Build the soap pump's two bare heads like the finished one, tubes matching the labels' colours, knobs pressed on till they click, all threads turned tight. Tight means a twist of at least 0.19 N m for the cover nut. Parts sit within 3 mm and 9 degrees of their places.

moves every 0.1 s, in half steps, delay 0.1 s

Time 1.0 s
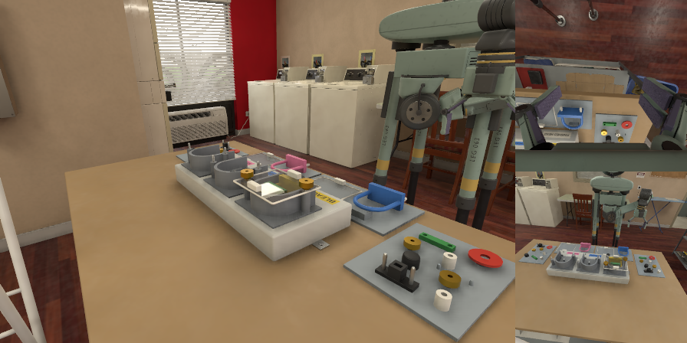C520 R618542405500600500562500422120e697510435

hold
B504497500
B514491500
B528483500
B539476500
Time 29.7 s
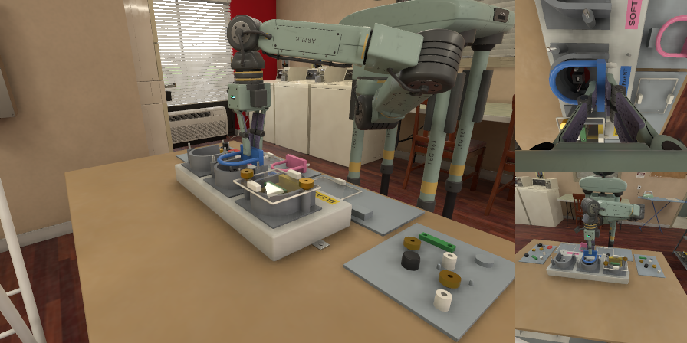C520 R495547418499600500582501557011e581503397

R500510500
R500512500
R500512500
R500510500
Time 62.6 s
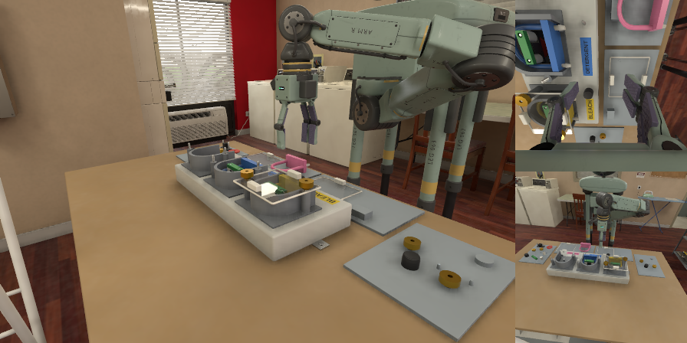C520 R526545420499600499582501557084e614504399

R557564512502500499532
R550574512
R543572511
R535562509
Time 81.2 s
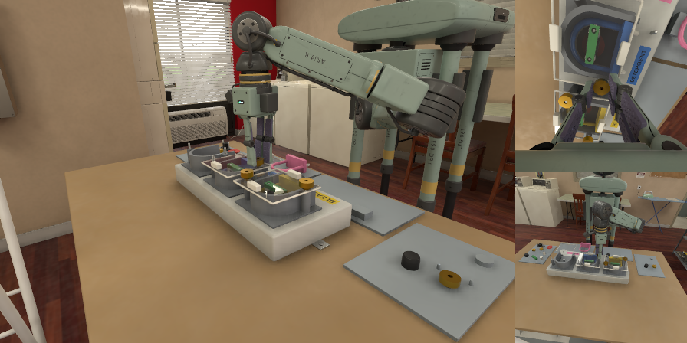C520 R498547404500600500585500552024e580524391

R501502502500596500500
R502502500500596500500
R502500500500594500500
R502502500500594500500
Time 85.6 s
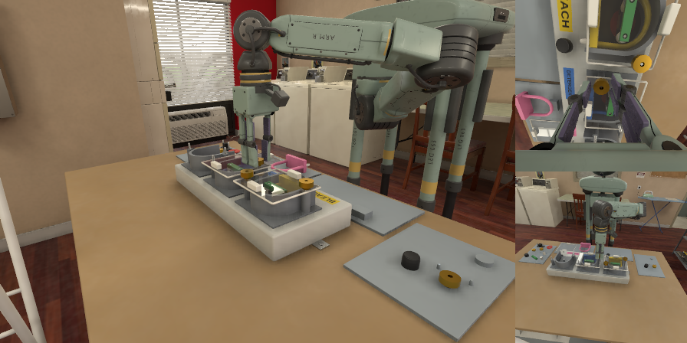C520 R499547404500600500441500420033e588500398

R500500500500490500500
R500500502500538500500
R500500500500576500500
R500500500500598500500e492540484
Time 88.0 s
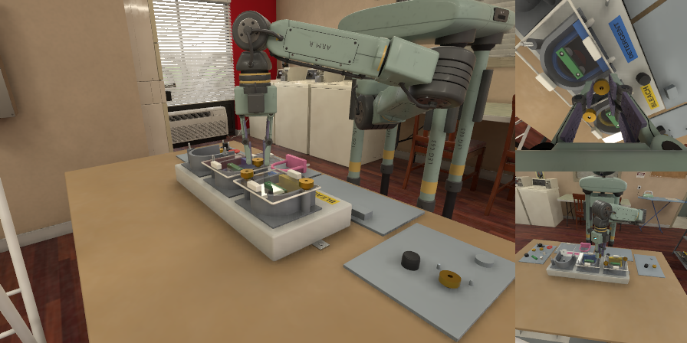C520 R498547404500600499598500483024e585509394

R502502500500610500500e504496501
R502502499500610500500e502498500
R502502499500612500500
R500502498500606498500
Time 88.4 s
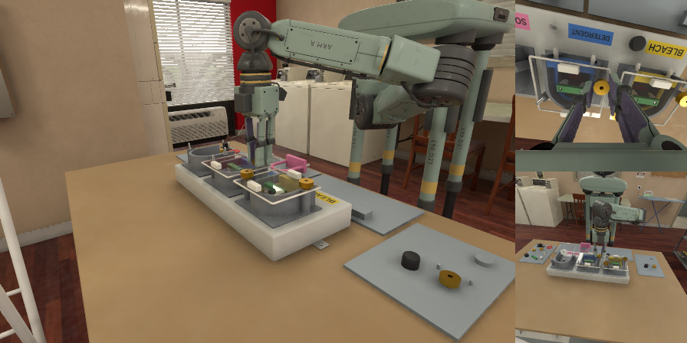C520 R499547404499600500554500416024e585511393

R500502500500588500500
R500502500500560500500
R500502500500534500500
hold
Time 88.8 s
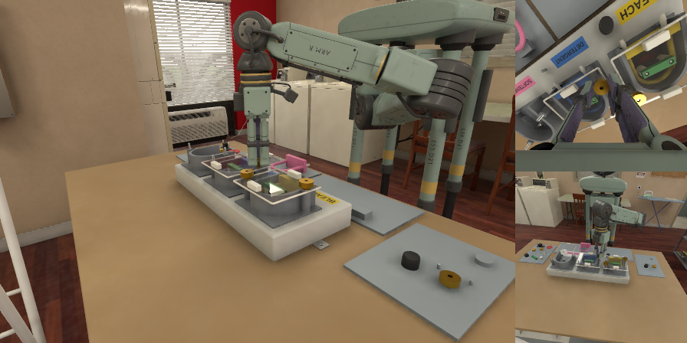C520 R499547404500600500499500400024e584515392

R500502500500502500500
hold
hold
R500502500500476500510e512464509
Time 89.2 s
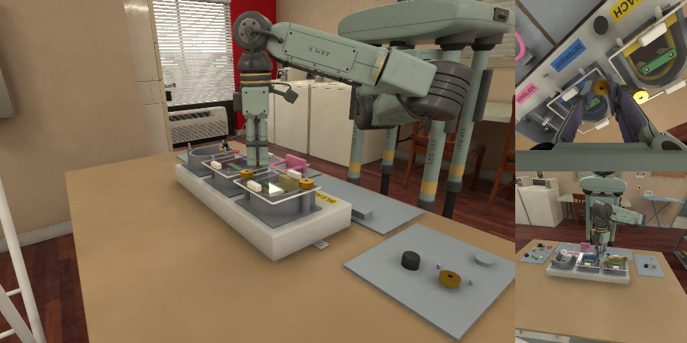C520 R499547404500600500496500400024e584515392

R500502500500450500509e517448515
R500500500500420500500
R500498500500400500500
R500498498500390500500e506478508
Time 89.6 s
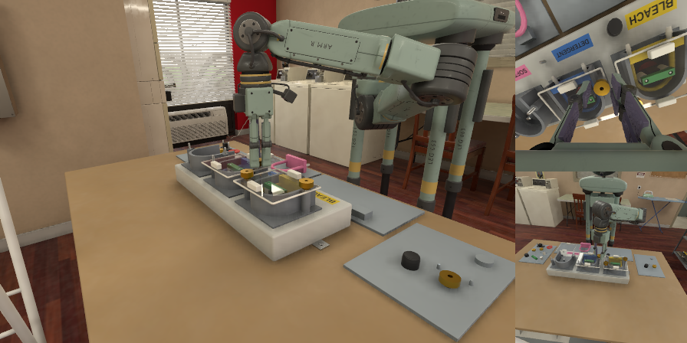C520 R499547404500600500540500408033e587506395

R500500498500390500500
R500500500500390500500
R500500500500388500500e505474512
R500500500500388502500e501496502
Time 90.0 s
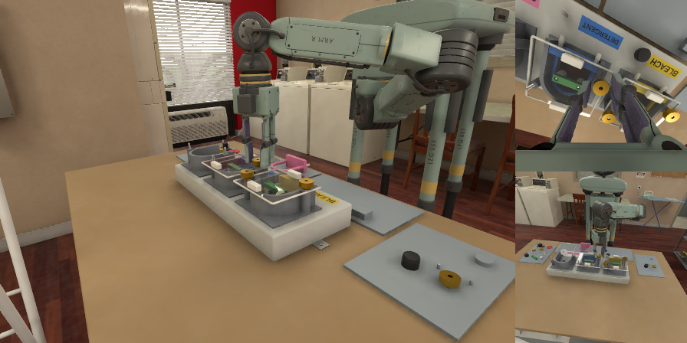C520 R499547404500600500595500468033e588500397

R500500500500388500500e500504498
R500500500500390500500e500494502
R500500500500388500500e500498500
R500500500500388500500e500500500
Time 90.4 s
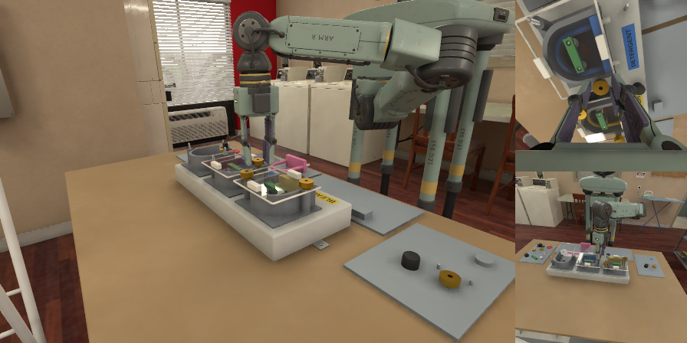C520 R499547404500600500581500558033e588500397

R500500500500390500500e498502500
R500500500500388500500e500500500
R500500500500388500500e500504498
R500500500500388500500e500500500
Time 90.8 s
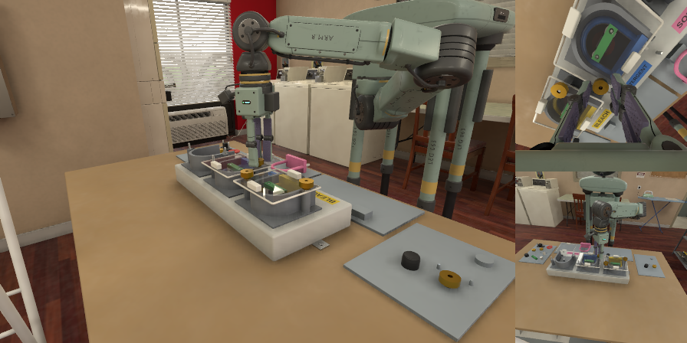C520 R499547404500600500521500598033e587501397

R500500500500390500500e500504498
R500500500500390500500
R500500500500390500500e502500500
R500500500500388500500e502500500
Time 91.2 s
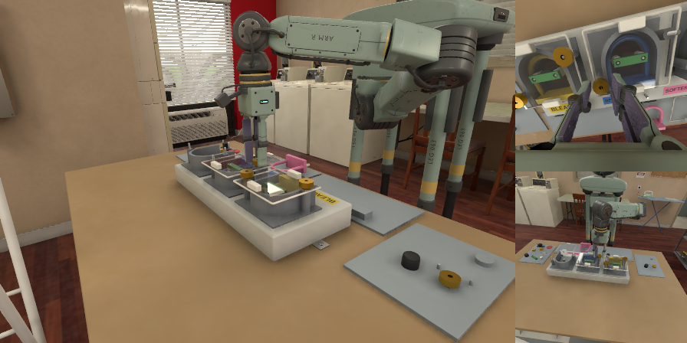C520 R499547404500600500442500582033e588500397

R500500500500388500500e500506498
R500500500500386500500e501496502
R500500500500390500500e499504498
R500500500500390500500e500498500
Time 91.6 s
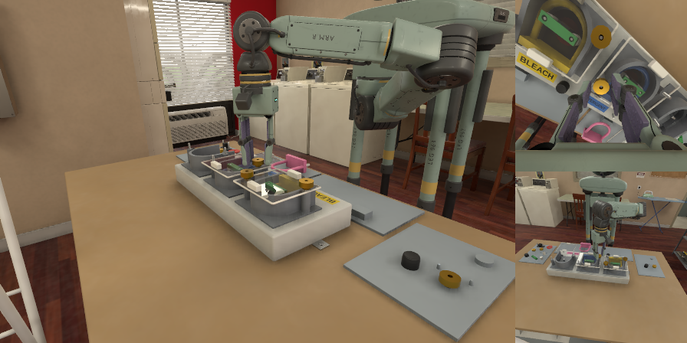C520 R499547404500600500401500511033e588501397

R500500500500390500500e499504498
R500500500500390500500e501496502
R500500500500394500500
R500500500500412500500
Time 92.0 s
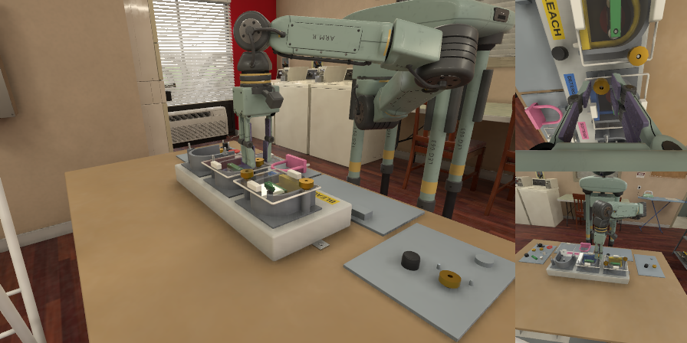C520 R499548404500600500425500434033e588498398

R500498500500440500484e501494502
R500500500500488500500
R500502500500536500500
R500502500500576500500
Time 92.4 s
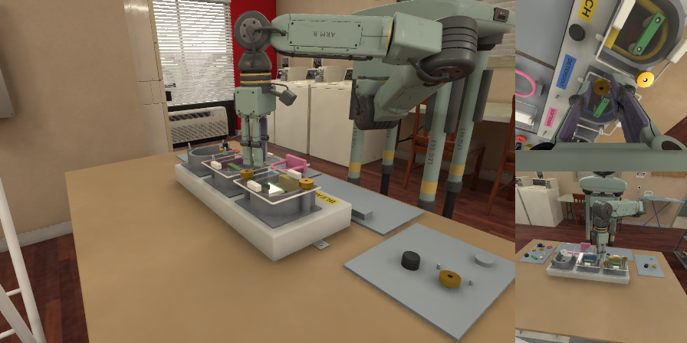C520 R499547404500600500441500419025e588499398

R500500500500600500500e490540483
R500500500500608500500
R500500500500610500500
R500500500500608500490
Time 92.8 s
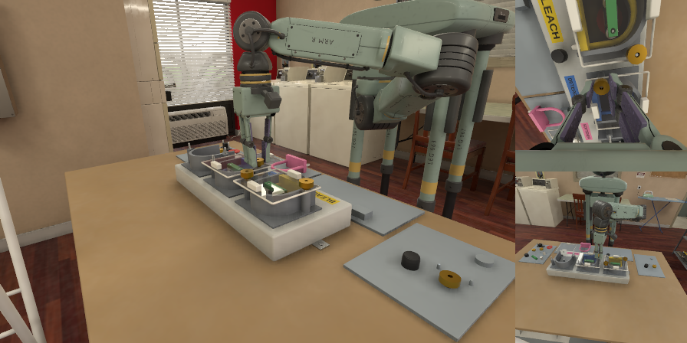C520 R499547404500600500403500474024e586507395

R500500500500610500500
R500500502500612500500e497508497
R500500502500610500500
R500500502500612500500e501492502
